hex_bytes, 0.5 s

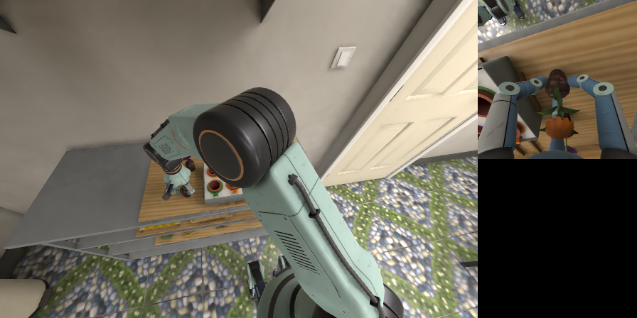R -226 601 308, -1 100 -1, -81 0 59, 35, tips 0 -26 146, 23 13 147, -21 12 146. Base. Camera 668, 0 79 61, 100 0 0

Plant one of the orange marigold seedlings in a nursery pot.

6F36CF51A802812AC1DBD800800800800800800800800800800800800
